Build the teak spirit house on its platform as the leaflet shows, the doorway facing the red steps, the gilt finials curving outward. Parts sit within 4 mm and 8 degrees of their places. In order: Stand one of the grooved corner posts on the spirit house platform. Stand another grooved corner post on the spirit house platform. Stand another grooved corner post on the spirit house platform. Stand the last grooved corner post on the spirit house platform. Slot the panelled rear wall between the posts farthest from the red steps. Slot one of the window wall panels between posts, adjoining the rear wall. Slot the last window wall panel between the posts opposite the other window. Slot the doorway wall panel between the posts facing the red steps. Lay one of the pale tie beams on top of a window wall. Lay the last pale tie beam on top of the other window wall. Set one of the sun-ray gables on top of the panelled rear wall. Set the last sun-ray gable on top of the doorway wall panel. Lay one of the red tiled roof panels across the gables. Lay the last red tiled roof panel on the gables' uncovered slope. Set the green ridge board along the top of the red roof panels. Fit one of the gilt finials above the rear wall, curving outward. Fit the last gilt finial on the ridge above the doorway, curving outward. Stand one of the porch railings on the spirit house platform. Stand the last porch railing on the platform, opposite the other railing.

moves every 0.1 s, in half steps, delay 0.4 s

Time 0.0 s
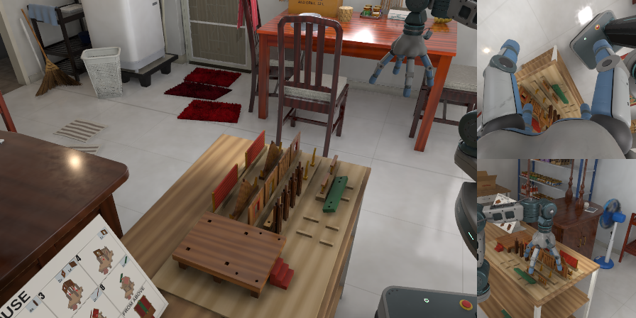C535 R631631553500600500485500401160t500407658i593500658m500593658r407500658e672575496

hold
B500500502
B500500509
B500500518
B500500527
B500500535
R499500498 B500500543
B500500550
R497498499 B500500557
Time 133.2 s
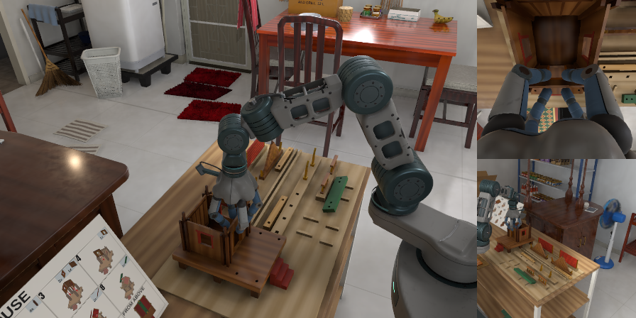C535 R492673432500600500595500532033t500474658i526500657m500526658r474500658e559580432

R526456541499440498500e532496527
R536472554499436498500
R542488566500436500500
R544504570500434500500
R544518570500434500500
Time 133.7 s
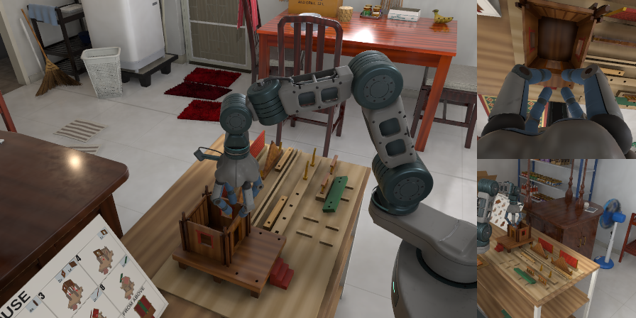C535 R494660435499600500586501551033t500474658i526500658m500526657r474500657e564577433

R543532568500434500500
R541540565500434500500
R536548558502434499500
R533552551502434499500
R530556546500434500500
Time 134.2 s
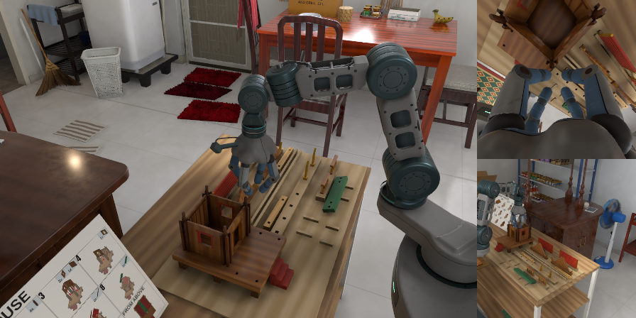C535 R505658452500600500541501591033t500474658i526500658m500526657r474500657e575576442

R527560543501436502500
R524564542501436502500
R524564537502434499500
R523566536502434499500
R520566533500436500500e493524528
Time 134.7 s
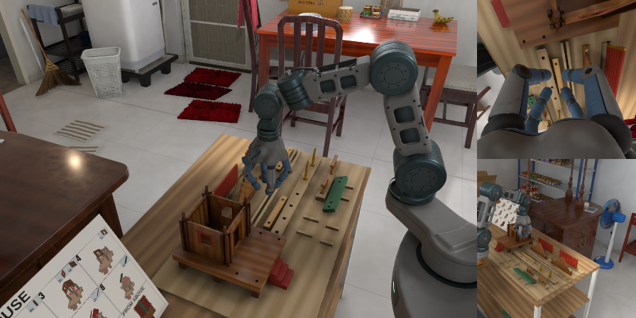C535 R515672467500600500481500598033t500474658i526500658m500526657r474500657e578578449

R518562529501442502500
R516556525501450502500
R510546517502464499500
R507534510502476499500
R504516505500488500500
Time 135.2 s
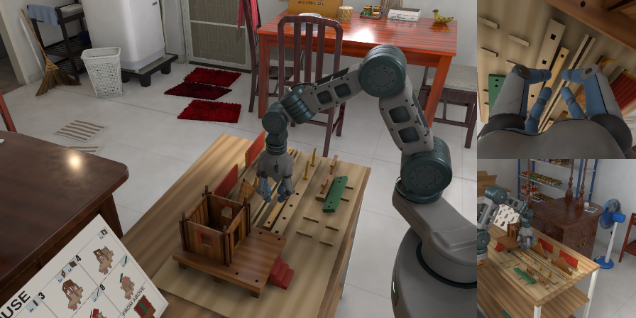C535 R521689477500600500428500570033t500474658i526500658m500526657r474500657e576583456

R503504501
hold
hold
R500500500t500488500i512500500m500512500r488500500
Rt500476500i524500500m500524500r476500500
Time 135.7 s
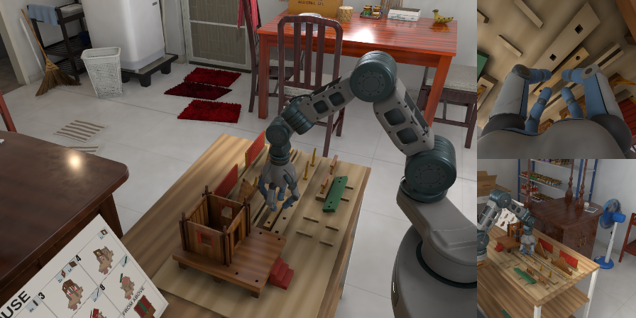C535 R524700481500600500411500545033t500474658i526500658m500526657r474500657e573587460

Rt500468500i534500500m500534500r466500500
Rt500463500i538500500m500539500r462500500
Rt500463499i539500499m500540499r460500499
Rt500468500i533500500m500533500r467500500
Ri524500499m500524499r476500499
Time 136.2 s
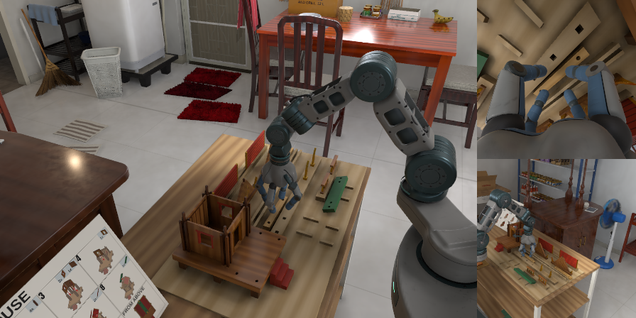C535 R524700481500600500411500545064t500457658i541500658m500540658r459500658e573587460

Rt500489499r487500499
Ri506500499
hold
hold
hold
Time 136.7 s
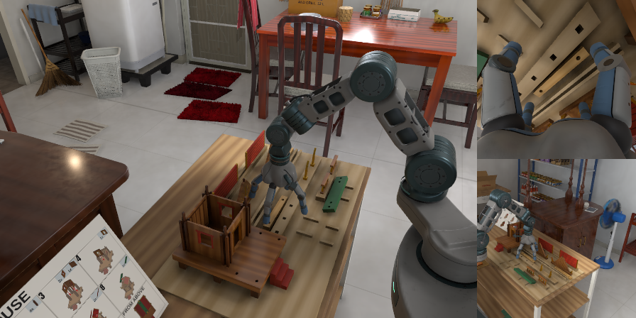C535 R524700481500600500411500545160t500409658i590500658m500590658r410500658e573587460

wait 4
R500506500
R500514500500498500500
R500524500
R500532500
R500532500
R500526500
R500518500
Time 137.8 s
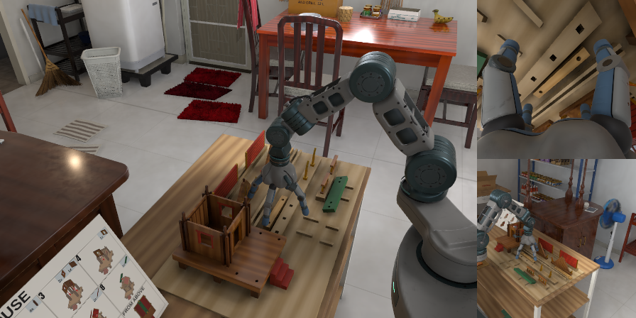C535 R524702481500600500410500544160t500406657i594500657m500593657r406500657e573588460

hold
hold
hold
hold
Ri502500498r498500498
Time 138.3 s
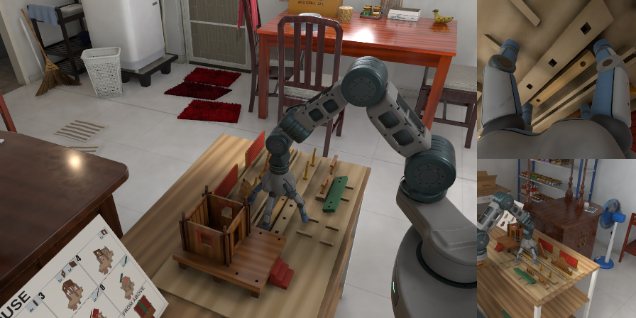C535 R524709481500600500410500544160t500406657i594500657m500593657r406500657e569591462

Ri492500503r508500503
Ri491500503r509500503
Ri490500503r510500503
Ri492500502r508500502
Ri490500503r510500503
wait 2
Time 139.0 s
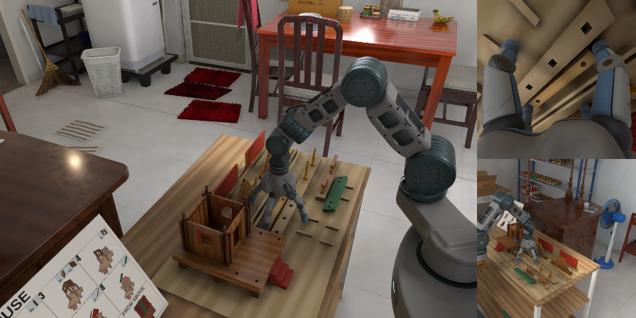C535 R524709481500600500410500544160t500406657i590500659m500593657r411500659e569591462

hold
R500482500
R500464500
R500458500
R500462500
R500476500
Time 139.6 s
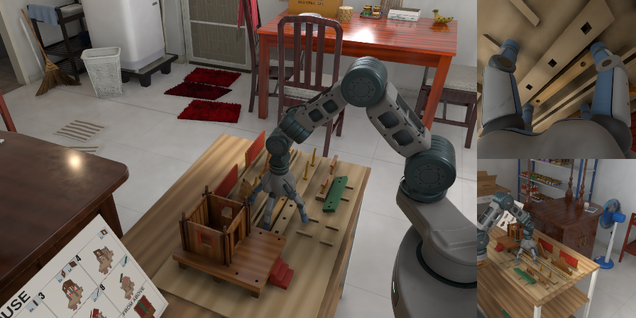C535 R524709481500600500410500544160t500406657i588500659m500593657r412500659e569591462

hold
hold
hold
R500484496500506500500
R499464489500516500500
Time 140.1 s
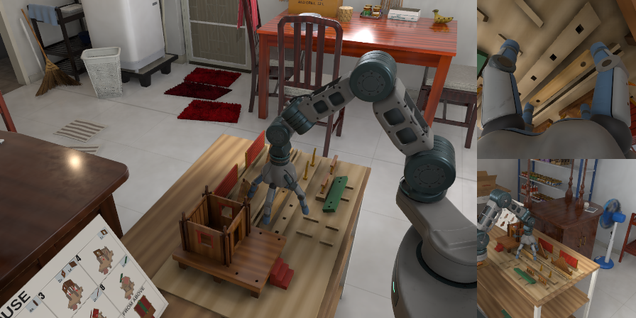C535 R524700481500600500410500544160t500406657i588500659m500593657r412500659e573587460

R499438478500530500500
R496418467500542500500
R485404454500552500500
R475402446498558501500e527476468
R456410439497558499500
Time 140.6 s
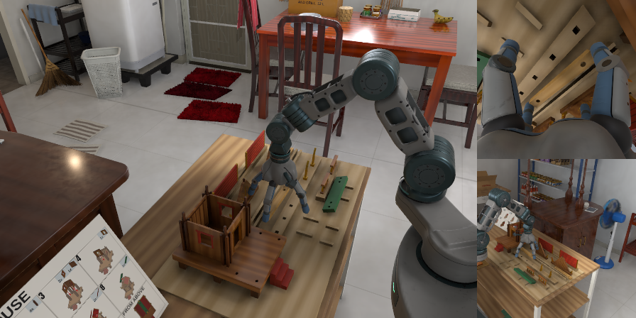C535 R524696480500600500413500549160t500406657i588500659m500593657r412500659e575585459

R443420434499554498500
R429434427499552498500
R422444424499550498500
R421450425500550500500
R418456424500550500500
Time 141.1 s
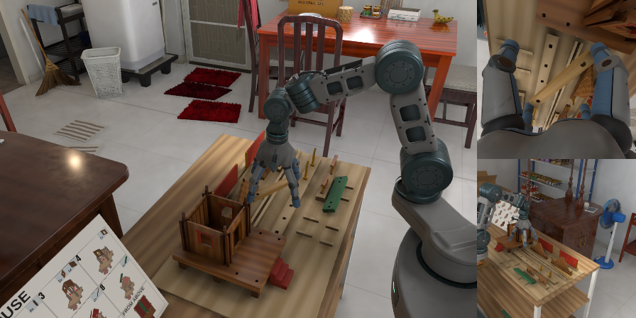C535 R518672468499600500445499584160t500406657i588500659m500593657r412500659e582578450

R417462422498550501500
R414466421500550500500
R414474421500550500500
R416488420500550500500
R429508434500542500500e432532463
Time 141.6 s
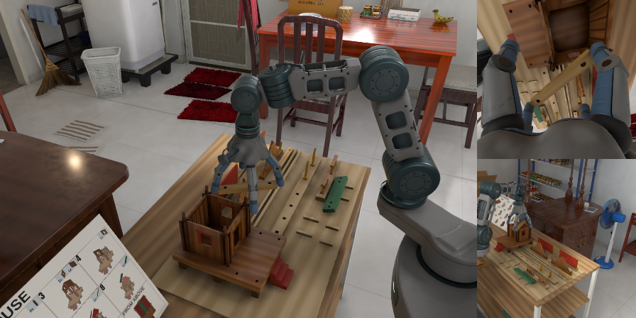C535 R498657448500600500490500600160t500406657i588500659m500593657r412500659e568578440

R446526450501532502500e451532475
R469534472499518503500e474518486
R488534488499508503500e489508494
R497522499
hold
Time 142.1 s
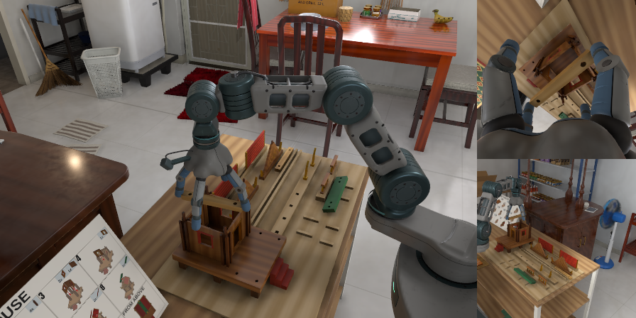C535 R476652428501600500535500594160t500406657i588500659m500593657r412500659e548585429

hold
hold
R502510499
R503520501500498500500
R503526501
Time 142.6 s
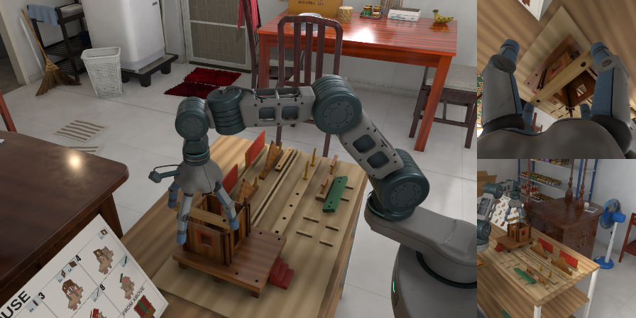C535 R472659424500600500543500590160t500406657i588500659m500593657r412500659e544588427

R501526502
R500524500
R500520500
R500512500
R500504500
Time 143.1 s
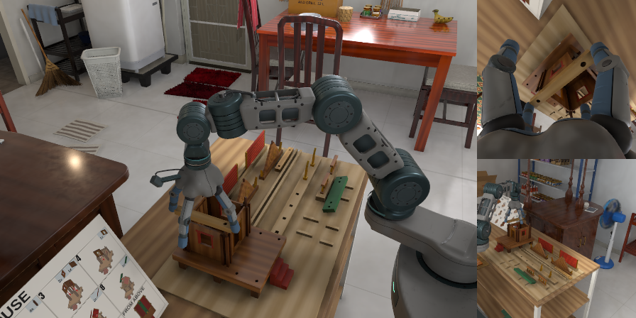C535 R472662424500600500543500591160t500406657i588500659m500593657r412500659e544588427

hold
hold
Ri503500499r497500499
hold
Ri502500500r498500500
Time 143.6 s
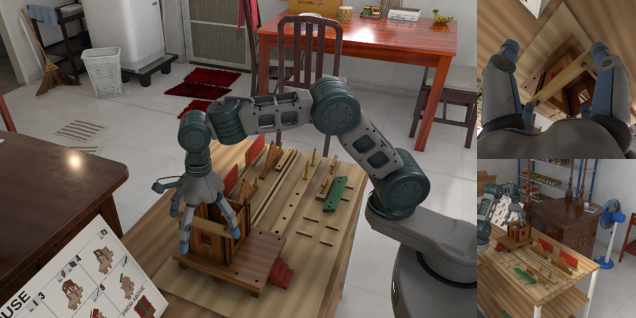C535 R472667424500600500543500590160t500406657i588500659m500593657r412500659e543589427

Ri501500500r499500500
Ri503500499r497500499
Ri506500497r494500497
Ri507500497r493500497
Rr494500498
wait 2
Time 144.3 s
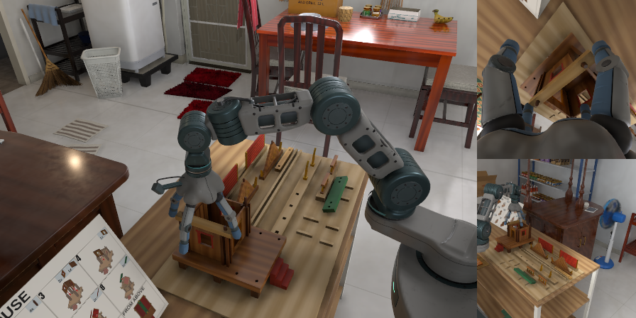C535 R472667424500600500543500591160t500406657i592500658m500593657r408500658e543589427

R500482500i496500502r505500502
R502464504
R509454515500494500500
R517452536500488500500
R530462568500480500500
